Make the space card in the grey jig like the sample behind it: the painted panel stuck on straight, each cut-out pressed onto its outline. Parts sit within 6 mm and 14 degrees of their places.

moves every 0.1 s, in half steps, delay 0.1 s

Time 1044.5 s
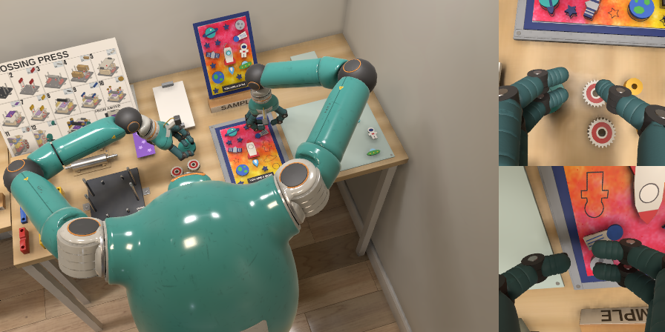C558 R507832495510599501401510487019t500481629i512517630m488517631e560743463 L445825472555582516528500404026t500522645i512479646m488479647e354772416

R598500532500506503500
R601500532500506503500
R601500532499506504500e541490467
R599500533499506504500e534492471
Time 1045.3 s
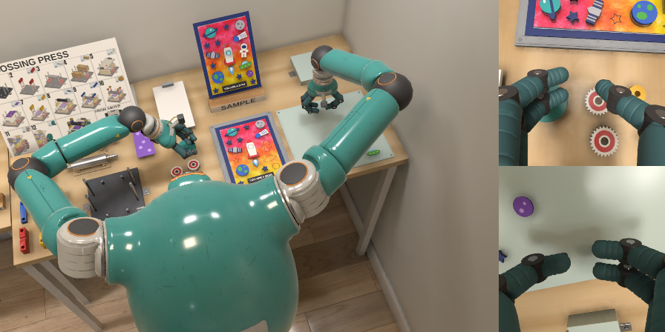C558 R550832509504600500400504496019t500481629i512517630m488517631e579741449 L448825474555582516528500404026t500522645i512479646m488479647e356772418

R598512532500506503500 L575526539
R598512532502506504500 L580526540
R586510527500506503500 L570522533
R566506522501504501500 L552516526
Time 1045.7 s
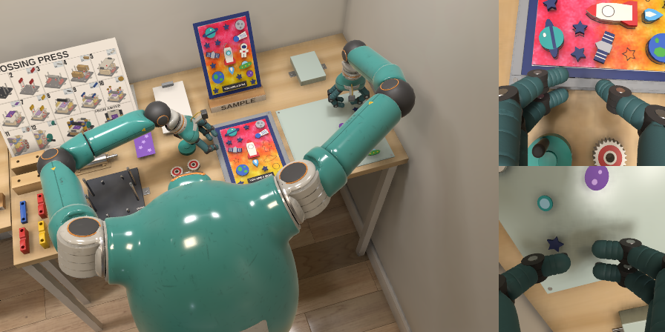C558 R571835516501600500400501501019t500481629i512517630m488517631e580745448 L464831482555582515527500404026t500522645i512479646m488479647e371777426

R537504512e493506507 L529512516
R514502505
R503500500500500500500 L501500501
hold
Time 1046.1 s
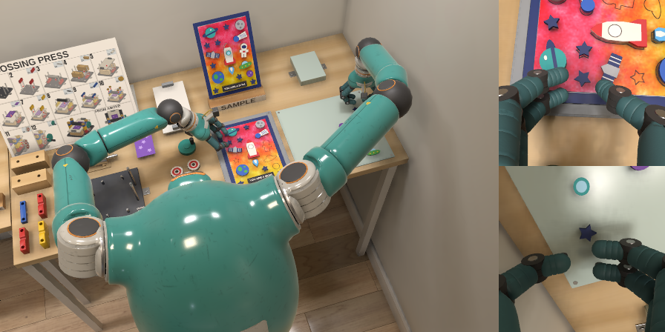C558 R577836519500600501400500502019t500481629i512517630m488517631e579747449 L470833485555582516528500404026t500522645i512479646m488479647e379778430

R500500500
hold
R497508497 L510496495
R497524489500502500500 L529492483
R495534485 L536496478
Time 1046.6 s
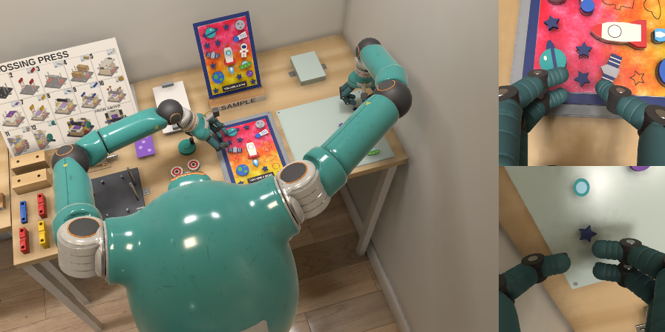C558 R577836518500600500400500502019t500481629i512517630m488517631e579747449 L471833484555582516528500404026t500522645i512479646m488479647e379778430

R496534486 L525508485
R498528490 L512516492
R498522496 L503516497
R499516499 L500512500
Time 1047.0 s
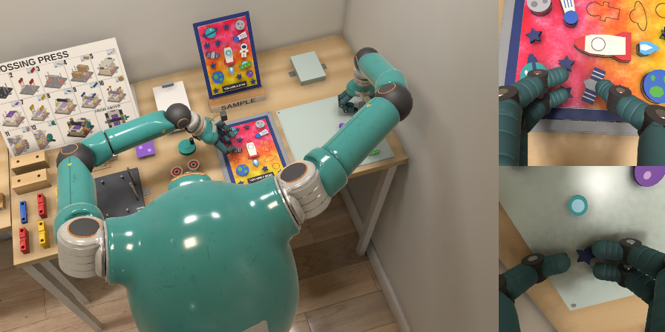C558 R577843515500600500400500503019t500481629i512517630m488517631e580750449 L476834481555582516528500404026t500522645i512479646m488479647e382779431

R499510501 L500512500
L499514499
Ri500501501 Lm500498501
L500512497
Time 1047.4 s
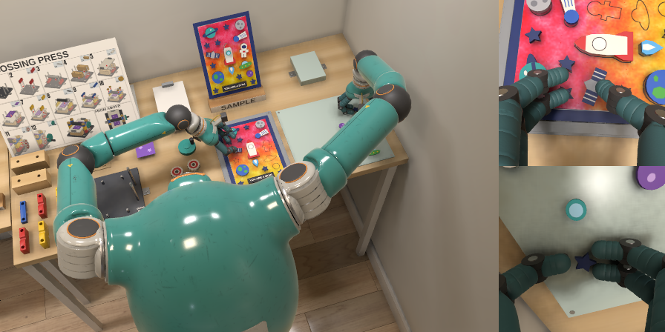C558 R576845515500600500400500503018t500481629i512516630m488517630e580751449 L476834481555582517528501404025t500522645i512479646m488480646e382779430

Rt500501501
hold
Rt500505501i500496501m500496501 Lm500498502
hold
Ri500496501m500496501 Lm500497502
Rt500503500i500496500m500495500
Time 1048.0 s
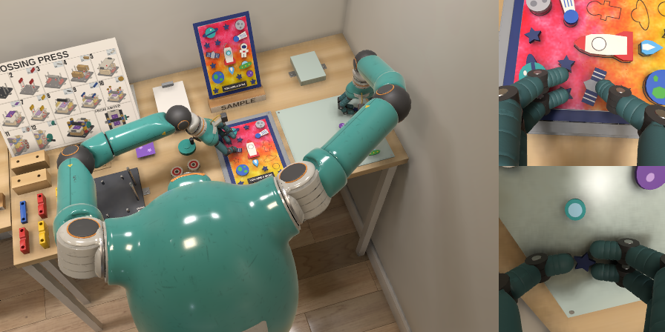C558 R576845515500600500400500503012t500485629i512514630m488515630e580751449 L476834481555582517528501404026t500522645i512479646m488480646e382779430

Rt500498500i500496500m500495500
Ri500496500m500495500
Rt500500499i500500501m500500499 Lm500497502
Rt500503499i500500499m500501500 Lm500497503
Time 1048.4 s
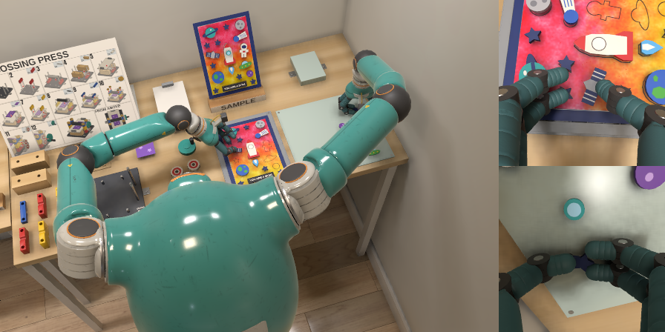C558 R576845515500600500400500503008t500485629i512510630m488510630e580751449 L476834481555582517528501404026t500522645i512479646m488480646e382779430

Rt500504499m500501500 Lm500496503
Rt500504499i500499500m500499500
R503502500i500498500 L500508500
R503496500m500498500 L500500500
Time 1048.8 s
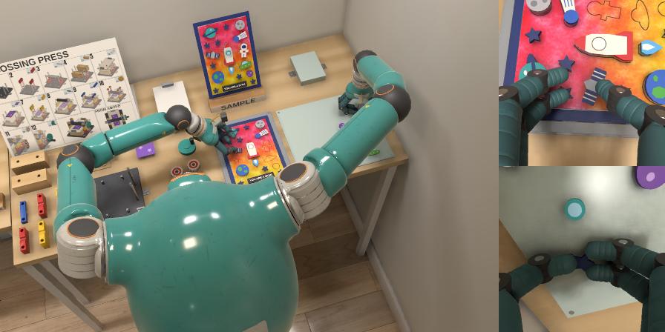C558 R576845515500600500400500503007t500487628i512511629m488511630e580751449 L476834481555582517528501404025t500522645i512479646m488480646e382779430

R503490500i500497500 L500490500
R500482500i500497499m500497499 L500480500m500495502
R497482500 L500478500m500499499
Lm500502498
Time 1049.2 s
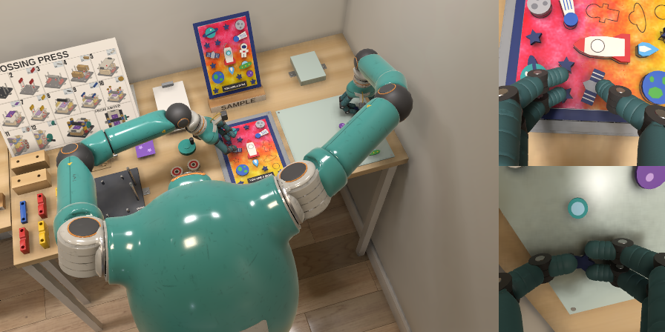C558 R576843515500600500400500503006t500487628i512511630m488510630e580750448 L476832481555582516528501404027t500522645i512479646m488476649e381778431

Lm500503498
hold
hold
R501500499
R500498500 L497500497
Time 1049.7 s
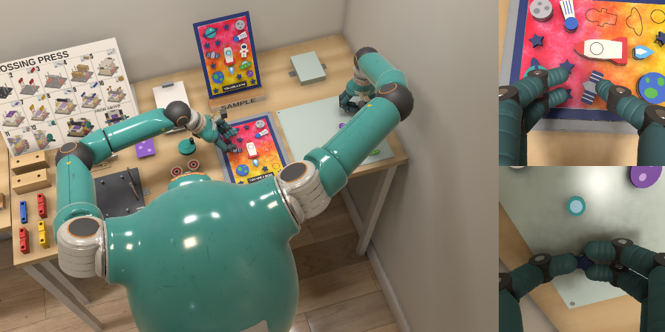C558 R576842515500600500400500503006t500487629i512511630m488510630e581749448 L476830481555582516528500404026t500522645i512479646m488478647e381777431

R493480496 L484498482
R480460490 L467492465
R454454480 L449488443
R429462468t500502500 L436484428
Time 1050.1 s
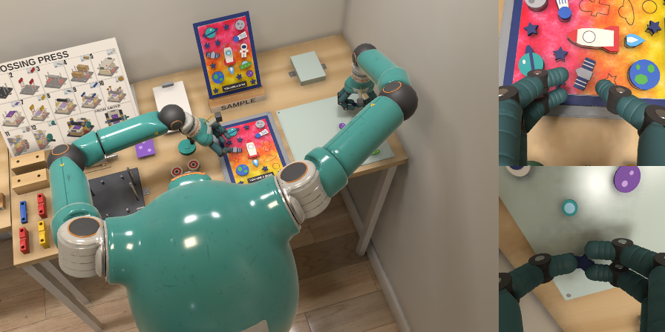C558 R573836514500600501400500503006t500487629i512511630m488510630e582746447 L471829476555582516528500404026t500522645i512479646m488478647e376777429

R413478462e505470491 L428484424
R409494458m500498500e500478497 L431484427
R406502458e496486502 L448488442
R406500458 L466488461
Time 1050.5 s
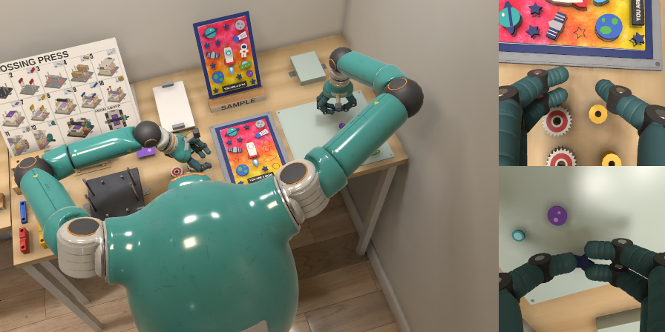C558 R555832505501600501400501503006t500487630i512510630m488510630e583740444 L456826460555582517528501404026t500522645i512479646m488478647e359775419

R406502458 L483496480
R404502456
R406502458
R406502458
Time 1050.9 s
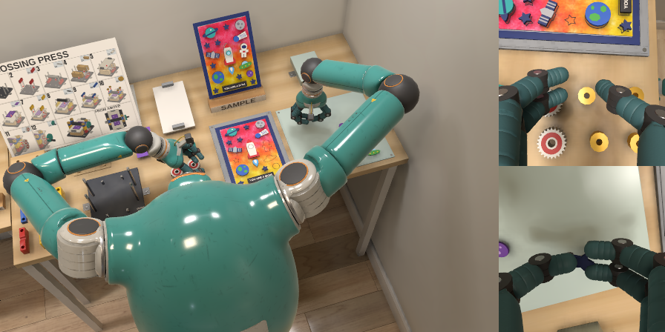C558 R535832496501600501400501503006t500487630i512510630m488510631e581739446 L453825456555582516528500404026t500522645i512479646m488478647e353773415

R406502458499500501500e469504531 L500500500
R406502458e463504534
R404502456e458508537
R406502458e452512538
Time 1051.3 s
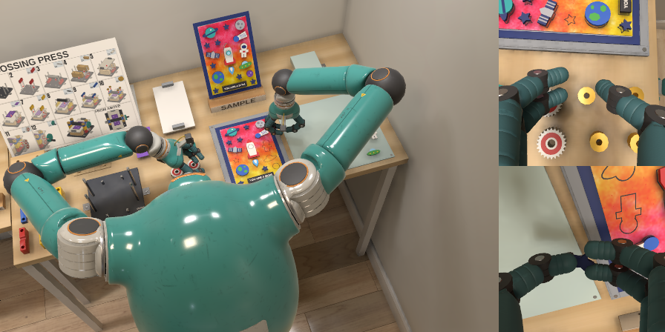C558 R514832487500600500400500503006t500487630i512510630m488510631e575740453 L453825456555582516528500404026t500522645i512479646m488478647e353773415

R407508456e445516539
R407510456499502501500e440518540
R407512456e432522539
R409512458e430522536
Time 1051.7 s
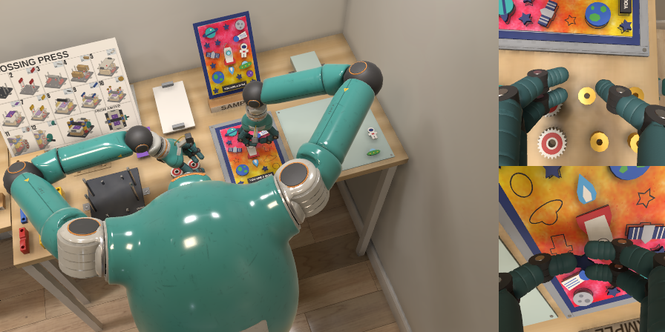C558 R494834477500600500400500503006t500487630i512510630m488510631e563743461 L453825456555582516528500404026t500522645i512479646m488478647e353773415

R426506468
R451506477
R477504490
R493502496 L500500500
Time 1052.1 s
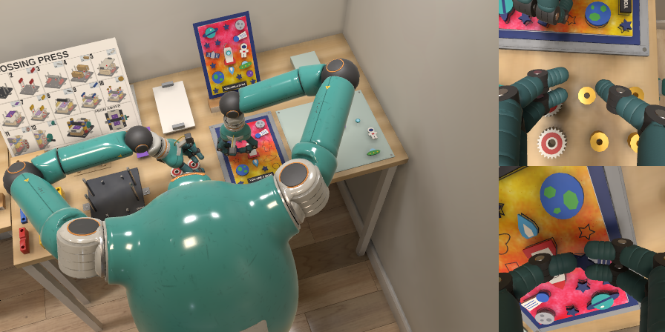C558 R481835471500600500400500503006t500487630i512510630m488510631e551747467 L453825456555582516528500404026t500522645i512479646m488478647e353773415

hold
R500500500
R500502500
R500508497501496496500
R498514493500494492500
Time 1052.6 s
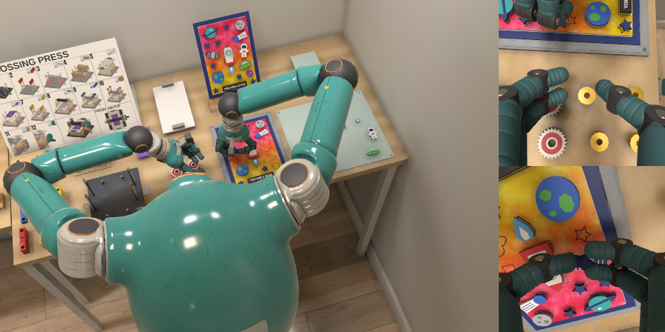C558 R480835471500600500400500503006t500487630i512510630m488510631e550747468 L453825456555582516528500404026t500522645i512479646m488478647e353773415

R497516492500494492500
R498518490500494492500t500503498i500498499m500498498
R499518489501494490500
R498518490501494490500
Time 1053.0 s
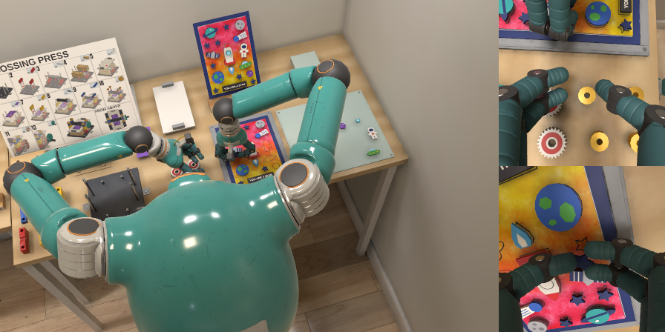C558 R480839469507600500400507498006t500487629i512510630m488510630e546749469 L453825456555582516528500404026t500522645i512479646m488478647e353773415

R498514496
R499510499
hold
hold
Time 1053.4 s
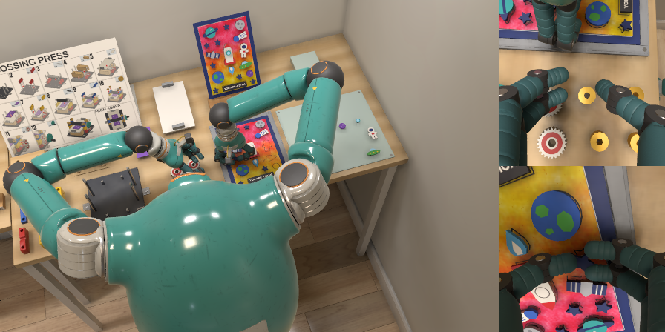C558 R480842468510599501401510496006t500487629i512510630m488510630e542751470 L453825456555582516528500404026t500522645i512479646m488478647e353773415

hold
Rt500502499i500499500m500499500
Rt500500501i500499500m500499500
Rt500498500i500502500m500502500
Rt500497500i500503500m500503500
Rt500496500i500504500m500504500
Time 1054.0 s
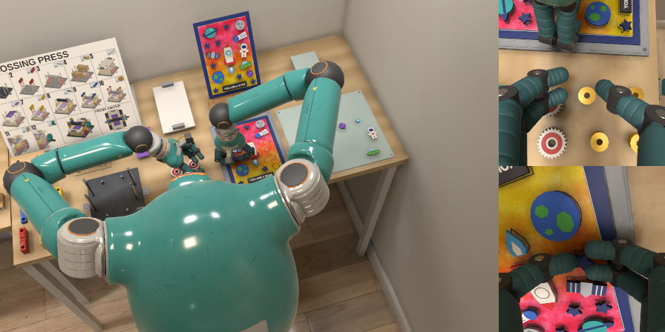C558 R480842468510599501401510496008t500486630i512511630m488510630e542751470 L453825456555582516528500404026t500522645i512479646m488478647e353773415

Rt500496500i500505500m500505500
hold
Rm500503500
hold
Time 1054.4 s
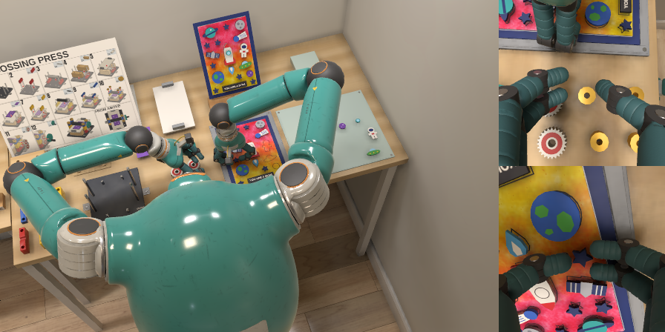C558 R480842468510599501401510496017t500482630i512516630m488515630e542751470 L453825456555582516528500404026t500522645i512479646m488478647e353773415

hold
R501494499m500501500
R501484499
R507470504500504500500
R520462508500512500500
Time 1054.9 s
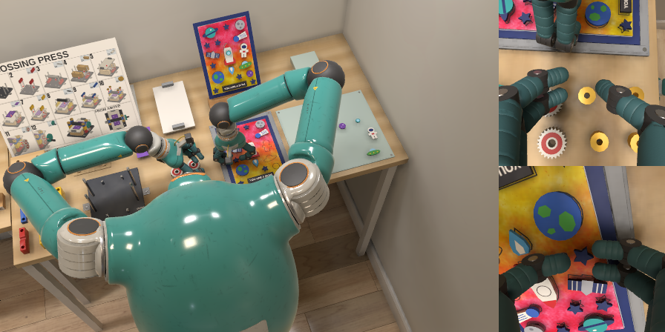C558 R480840468510599501401510496019t500481630i512517630m488517630e542750470 L453825456555582516528500404026t500522645i512479646m488478647e353773415

R543464515499520501500
R571472526500528503500
R589484533500534503500e583472465
R596494534500536503500
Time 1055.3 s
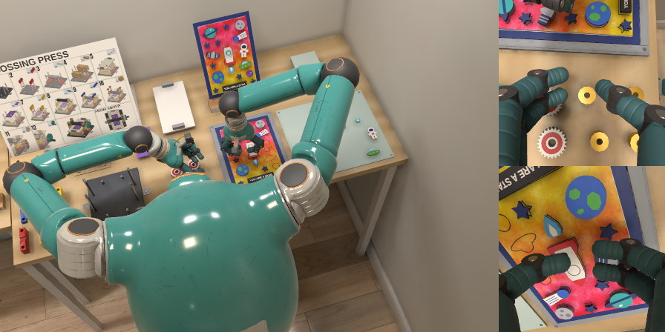C558 R489833471509600500401509510019t500481630i512517630m488517630e553745466 L453825456555582516528500404026t500522645i512479646m488478647e353773415

R598500535500536503500
R598500535500536503500
R598500535501534501500
R595500535501534501500
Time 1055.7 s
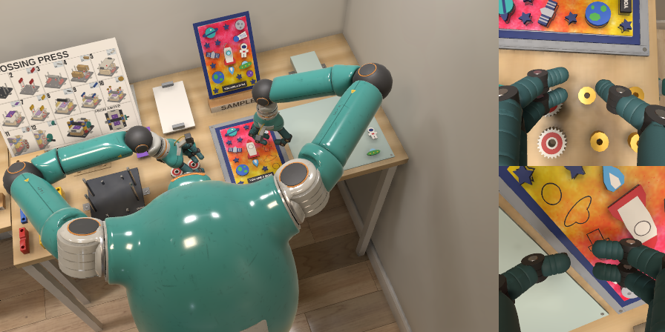C558 R510832479506600497407507537019t500481630i512517630m488517630e570741457 L453825456555582516528500404026t500522645i512479646m488478647e353773415

R595500535501536501500
R596500534501536501500e540482458
R596500534501534501500
R596500534503534503500
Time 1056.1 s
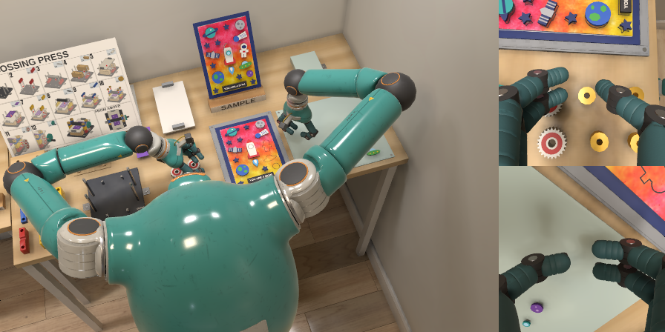C558 R530832486504600497420505560019t500481630i512517630m488517630e581738447 L453825456555582516528500404026t500522645i512479646m488478647e353773415

R598500535503536503500 L509502505
R596502534501534501500 L523508513
R598506535501534501500 L544516523
R597510536503536500500 L560522533
